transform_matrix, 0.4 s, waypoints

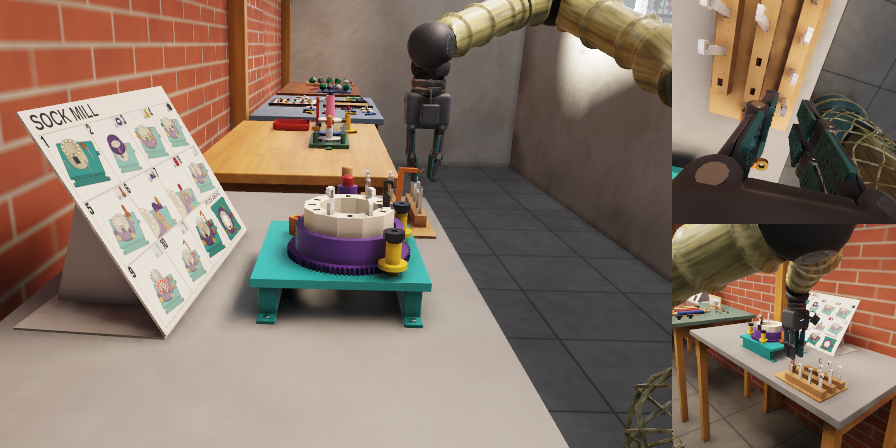R 524 -355 116, 0 0 -100, -100 -3 0, 25. Base. Camera 657 751 346, 3 -95 -30, -100 -4 3
matrix: 0.026 -1.000 -0.001 0.524 -1.000 -0.026 -0.004 -0.355 0.004 0.001 -1.000 0.116; gripper: 0.025
base: 0.000 0.000 0.000

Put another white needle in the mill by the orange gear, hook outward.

matrix: 0.025 -1.000 -0.002 0.524 -1.000 -0.025 -0.004 -0.342 0.003 0.002 -1.000 0.085; gripper: 0.020
